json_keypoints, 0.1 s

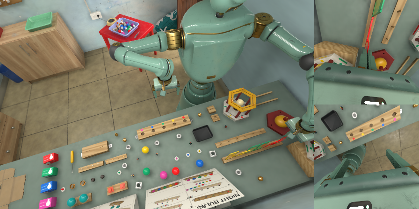R 338 -320 309, -1 0 -100, 0 -100 0, 110. L 612 282 146, 0 0 -100, -99 -17 0, 2. Base. Camera 832 -340 1042, -51 -5 -86, 10 99 -11
{"right": {"points": [338.7, -320.3, 429.1, 337.4, -254.7, 309.5, 337.7, -384.7, 308.8]}, "left": {"points": [612.2, 282.1, 265.6, 601.7, 280.4, 145.6, 623.2, 284.2, 145.6]}, "base": [0.0, 0.0, 0.000]}

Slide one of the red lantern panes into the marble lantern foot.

{"right": {"points": [338.6, -320.4, 429.1, 337.3, -254.8, 309.5, 337.6, -384.8, 308.8]}, "left": {"points": [611.8, 282.0, 288.0, 602.2, 280.4, 168.0, 621.9, 283.9, 168.0]}, "base": [0.0, 0.1, 0.000]}
